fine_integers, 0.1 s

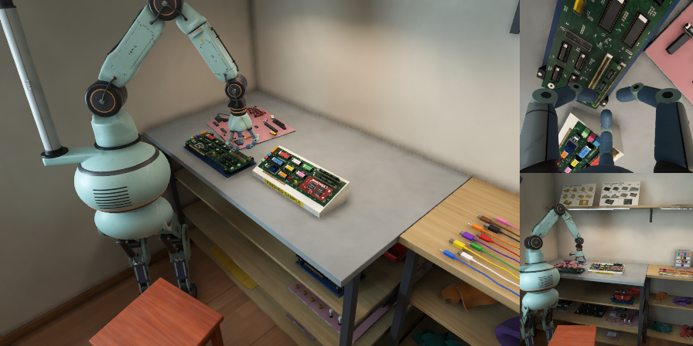R -2 -447 63, 0 0 -100, 59 -81 0, 32, tips 0 -24 132, 21 12 133, -21 12 133. Base. Camera -1304 -469 805, 83 -2 -55, -7 -100 -6
-187,-44714,6305,-29854,-9705,-17,3183,0,-2384,13241,2080,1182,13263,-2081,1191,13268,0,0,0

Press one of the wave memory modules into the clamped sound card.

-154,-44346,4628,-29833,-9569,1,3172,0,-2392,13243,2118,1178,13258,-2123,1187,13262,-1,3,-2
